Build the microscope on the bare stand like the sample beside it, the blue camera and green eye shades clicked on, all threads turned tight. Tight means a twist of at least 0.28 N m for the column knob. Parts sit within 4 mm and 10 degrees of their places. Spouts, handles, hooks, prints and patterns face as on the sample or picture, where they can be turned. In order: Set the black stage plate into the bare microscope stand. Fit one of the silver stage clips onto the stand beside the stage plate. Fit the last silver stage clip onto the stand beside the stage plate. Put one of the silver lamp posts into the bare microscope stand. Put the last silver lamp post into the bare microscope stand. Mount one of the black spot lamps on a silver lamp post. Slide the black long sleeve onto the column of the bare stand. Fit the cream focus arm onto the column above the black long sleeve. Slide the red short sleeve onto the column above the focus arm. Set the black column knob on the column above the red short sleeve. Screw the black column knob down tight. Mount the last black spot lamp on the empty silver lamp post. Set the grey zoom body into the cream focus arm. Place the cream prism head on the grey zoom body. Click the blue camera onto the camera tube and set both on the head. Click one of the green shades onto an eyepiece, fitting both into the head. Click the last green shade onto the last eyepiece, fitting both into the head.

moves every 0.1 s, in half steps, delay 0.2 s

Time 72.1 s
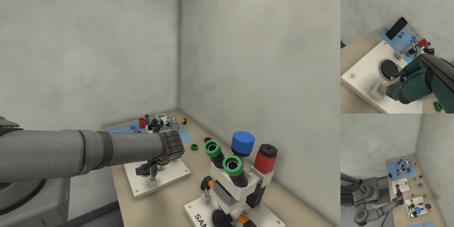C525 R485606353497600502459497591004t512527604i513552605m506537553e443529285

Rm500500504
R500498500t500497500i500502500m500500502
R500486500m499500502
R503470500i500502500
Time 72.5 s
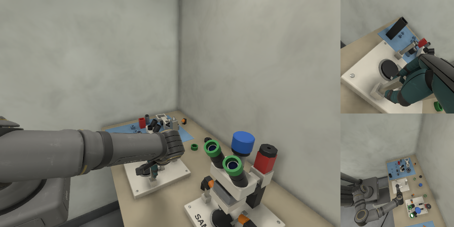C525 R485606353497600502459497591010t512523604i513556605m506536558e443529285

R503450500m500500502
R503438500m500500502
R501442498m500500502
R500452500
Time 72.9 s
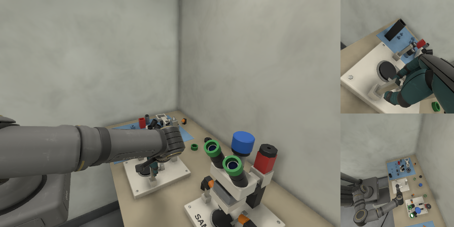C525 R485599353497600502459497591013t512521604i513558606m505536560e442526285

R500470500m500501501
Rm500501501
hold
hold
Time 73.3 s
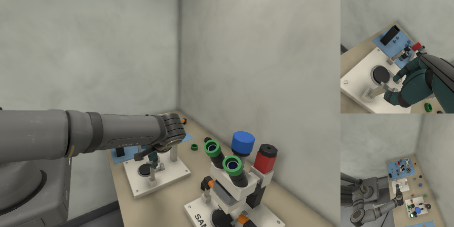C525 R485593353498600502459497591014t512521604i513558606m505536562e440523285

hold
R502488501499506502500
R502472504498514503500
R504450508495524504500
R503434512492532504500
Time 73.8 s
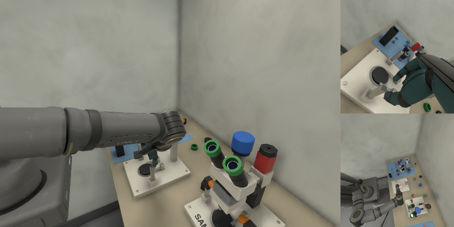C525 R485592353497600501461497592014t512521604i513558606m505537562e439522286

R504422518491538506500
R503416520490542507500
R503414522488544506500e464442525
R505412524489546504500
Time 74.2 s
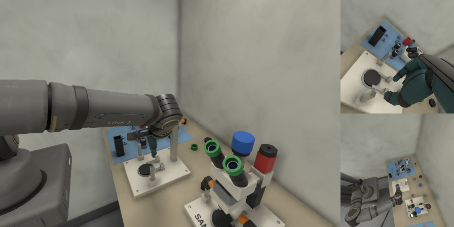C525 R486580355494600497479501598014t512521604i513558606m505537562e435514288

R505412524488546503500
R505412524488546503500
R503414522488544503500
R503414522488544503500
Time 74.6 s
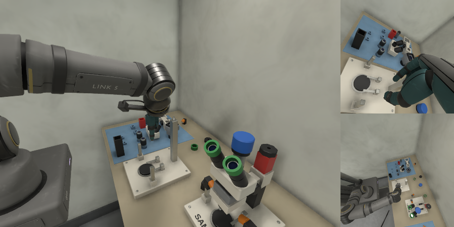C525 R486566359491599493505508600014t512521604i513558606m505537562e428504293

R503414522488544503500
R505416524486544502500
R503422522486542502500
R504430521487538500500
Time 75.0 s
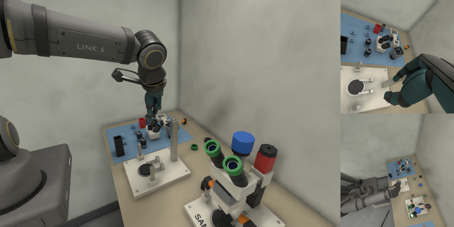C525 R487551362486598488531516594014t512521604i513558606m505537562e421496302

R504452515490532500500
R504474508493522500500
R503492502494514501500
R503498500497506500500
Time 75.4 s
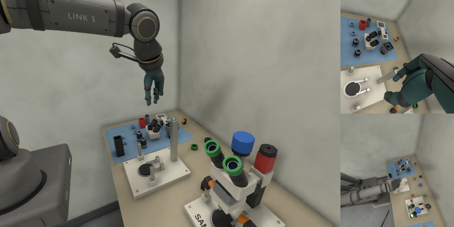C525 R487543365484598485546521586014t512521604i513558606m505537562e417492309

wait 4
R500502500
hold
hold
hold
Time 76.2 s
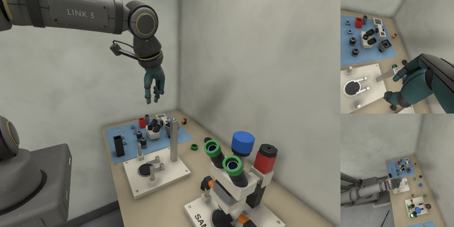C525 R487543365483597484548522585014t512521604i513558606m505537562e417492310

R501500498 B500499500
B503493500
B508482500
B514469500
B519456500
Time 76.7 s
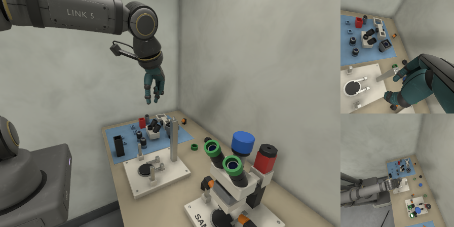C525 R488543364484597484548522585014t512521604i513558606m505537562e419491308

B523447500
B525441500
B526440500
B525441500
